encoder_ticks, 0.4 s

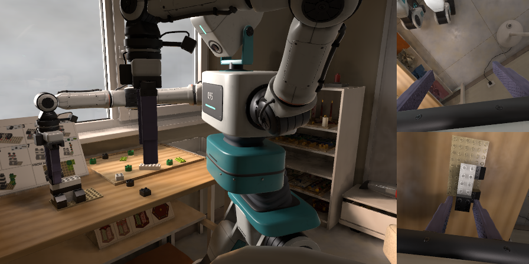R joints 87 14 -84 37 84 -91 -6, 639 -199 102, 0 0 -100, -48 88 0, 45. L joints -18 132 42 114 -47 87 -135, 355 260 317, 0 0 -100, 0 100 0, 128. Torso joints 309. Base. Camera 393 811 467, -24 -95 -22, -97 25 0
3036,2210,1097,2471,3003,1014,1981,45,1839,3550,2522,3344,1508,3043,513,128,309,0,0,2048

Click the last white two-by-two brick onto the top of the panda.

3074,2257,1071,2547,3042,991,2024,45,1839,3552,2523,3344,1509,3043,514,128,308,0,0,2048
